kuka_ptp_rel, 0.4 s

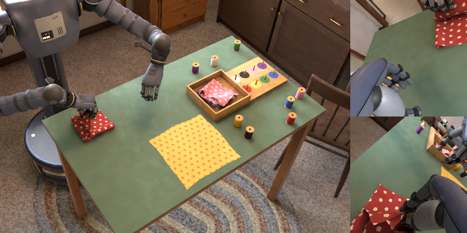R joints 59 32 -52 98 88 -77 -34, 509 -49 88, 2 7 -100, 4 100 7, 0, tips 15 37 126, 21 49 125, 5 49 126, -12 47 122, -28 49 109. L joints 54 36 -29 91 73 -93 -23, 577 205 125, -3 3 -100, -53 85 4, 41, tips 15 -19 124, 21 -75 126, 4 -75 125, -13 -75 122, -28 -77 109. Torso joints 640. Base. Camera 1554 -437 1310, -51 42 -75, 59 81 4

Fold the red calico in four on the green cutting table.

R: PTP_REL {A1 4.93, A2 -7.07, A3 -6.37, A4 -3.64, A5 -6.18, A6 -4.74, A7 5.43}
L: GRIP(41.4)
